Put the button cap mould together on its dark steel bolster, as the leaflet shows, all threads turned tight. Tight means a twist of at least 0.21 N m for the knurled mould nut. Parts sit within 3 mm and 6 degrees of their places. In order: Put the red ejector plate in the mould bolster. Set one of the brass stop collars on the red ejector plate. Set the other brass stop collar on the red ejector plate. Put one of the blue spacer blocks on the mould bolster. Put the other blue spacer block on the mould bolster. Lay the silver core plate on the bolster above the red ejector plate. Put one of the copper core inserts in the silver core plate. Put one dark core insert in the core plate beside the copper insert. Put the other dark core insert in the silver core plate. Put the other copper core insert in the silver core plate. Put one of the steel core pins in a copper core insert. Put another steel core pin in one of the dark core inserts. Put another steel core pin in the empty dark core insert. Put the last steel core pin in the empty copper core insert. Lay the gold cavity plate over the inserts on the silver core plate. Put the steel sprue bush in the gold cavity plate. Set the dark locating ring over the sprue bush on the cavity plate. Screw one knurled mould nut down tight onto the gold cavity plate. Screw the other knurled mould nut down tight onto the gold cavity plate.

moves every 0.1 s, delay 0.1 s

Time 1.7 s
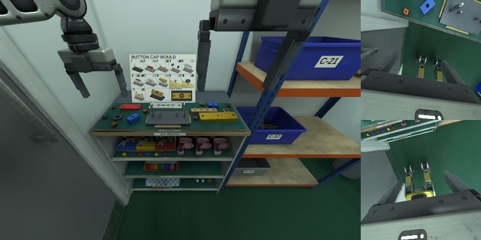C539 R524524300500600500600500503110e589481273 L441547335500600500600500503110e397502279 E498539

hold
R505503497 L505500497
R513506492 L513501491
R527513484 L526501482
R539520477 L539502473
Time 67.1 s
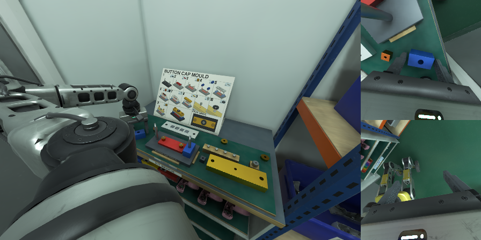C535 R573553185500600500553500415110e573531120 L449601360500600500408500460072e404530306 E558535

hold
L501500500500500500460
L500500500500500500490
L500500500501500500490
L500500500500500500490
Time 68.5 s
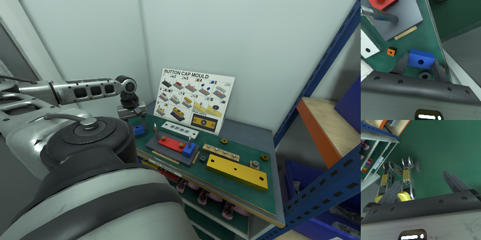C535 R573553185500600500553500415110e573531120 L449591360500600500408500460058e404529304 E558535

L532451489500474500500
L544469484500465501500e511485520
L549486482500462500500e516479523
L539498485500470499500e513482517
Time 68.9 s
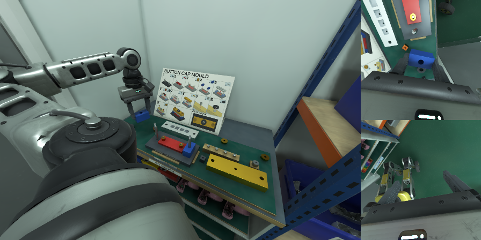C535 R573553185500600500553500415110e573530120 L461570356500600501427500432058e406524309 E558535

L524504491499481499500e509489511
L511504496499490499500e505496506
hold
hold
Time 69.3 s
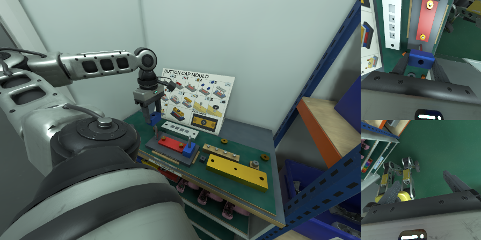C535 R573553185500600500553500415110e573531120 L473571351500600500452499412058e411519315 E558535

hold
hold
L499502500
L499504500
L500504500
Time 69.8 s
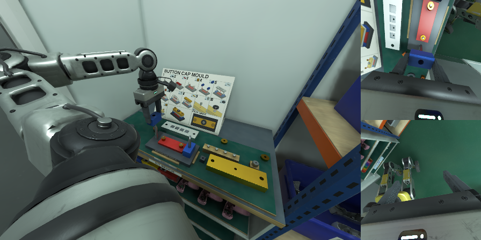C535 R573553185500600500553500415110e573531120 L473571351500600500453500412058e410519315 E558535

L500504500
L500505500
L500507500
L500517500
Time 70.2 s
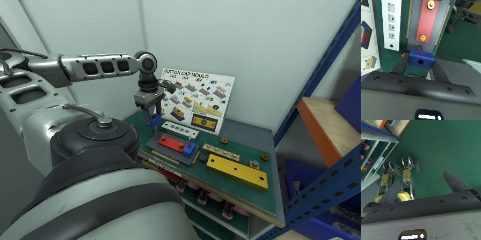C535 R573553185500600500553500415110e573531120 L473573351500600500453500412058e410519315 E558535

L500527500
L500531500
L500532500
L500532500
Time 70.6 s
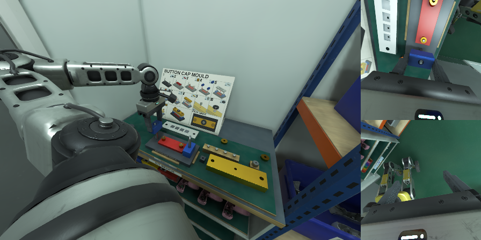C535 R573553185500600500553500415110e573531120 L473584351500600499453500412058e411519315 E558535

L500530500
L500519500
L499508500
L499502500
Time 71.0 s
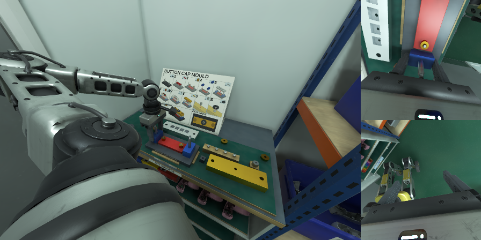C535 R573553185500600500553500415110e573531120 L473596351500600500453500412058e412519318 E558535

hold
hold
L500501500501500500510
L500501500501500500509
hold
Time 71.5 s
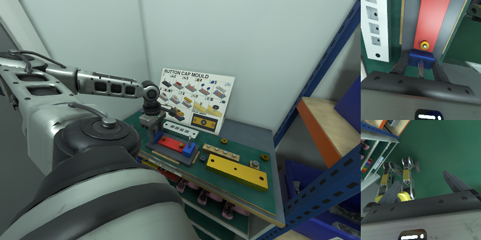C535 R573553185500600500553500415110e573531120 L473596351500600500453500412066e412519318 E558535

hold
L500494500
L500484500e497502496
L500469500e495502493
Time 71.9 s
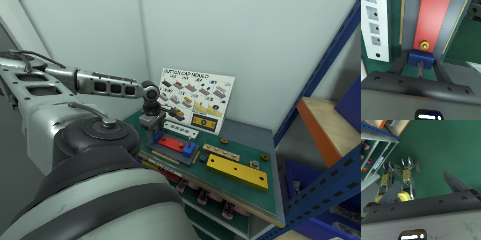C535 R573553185500600500553500415110e573531120 L473596351500600500453500412067e412519317 E558535

L501453500e496500493
L504453502
L509466506
L520482515499500500505
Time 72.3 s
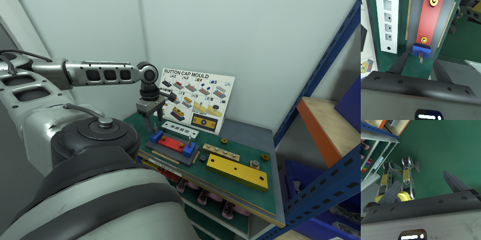C535 R573553185500600500553500415110e573531120 L473579352500600501453501412067e411519315 E558535

L535495526
L544508533
L546521534
L539532529
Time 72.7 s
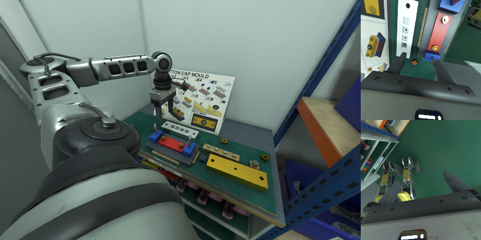C535 R573553185500600500553500415110e573531120 L486575361500600500453500412072e422524329 E558535

L527542520
L514540511
L505529504
L501516501
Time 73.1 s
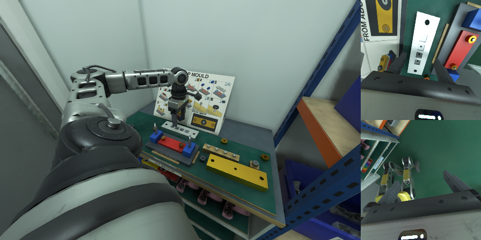C535 R573553185500600500553500415110e573531120 L499591370500600499453499412072e434532339 E558535

hold
hold
L499500500
hold
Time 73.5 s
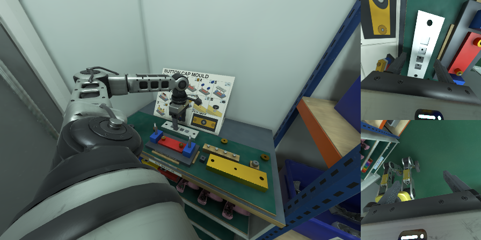C535 R573553185500600500553500415110e573531120 L499595371500600500453500412072e434533340 E558535

L500505500
L500514499
L500520499
L500519499
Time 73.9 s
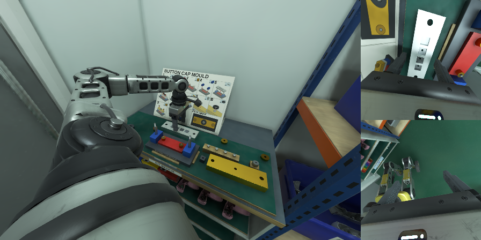C535 R573553185500600500553500415110e573531120 L499597371500600500453500412072e434533340 E558535

L500515500
L500510500
L500505500
hold
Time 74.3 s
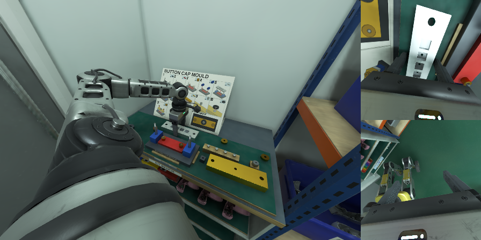C535 R573553185500600500553500415110e573531120 L499604370500600500453500412072e435534340 E558535

hold
L500500501500500500460
L500500501500500500460
L500500500500500500460
